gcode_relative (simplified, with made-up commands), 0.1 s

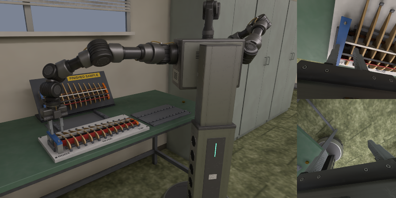R 492 -385 1029, 0 0 -100, 13 -99 0, 110. L -135 819 917, 0 0 -100, 56 -83 0, 36. Base. Camera -1174 512 1383, 95 -14 -29, -14 -99 0

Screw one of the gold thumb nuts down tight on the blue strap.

T2 G91 G1 X21.2 Y-11.0 Z-0.2 A0.0 B0.1 C2.3 S42.8
